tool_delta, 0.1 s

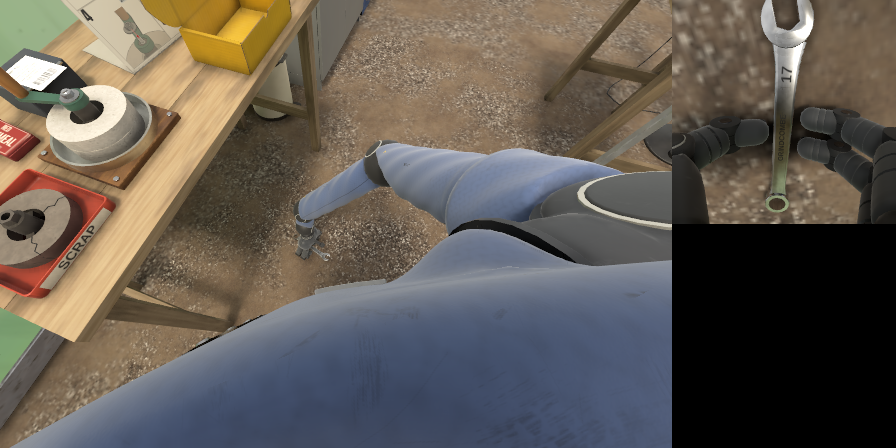R -125 1283 440, 0 100 0, -57 0 -82, 27, tips 0 -25 159, 15 24 160, -15 24 160. Base. Head -20 66. Camera 1287, 0 91 40, 100 0 0

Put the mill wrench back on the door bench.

R500501506500500500499t500500500i500500500m500500500 B500500500 E500499
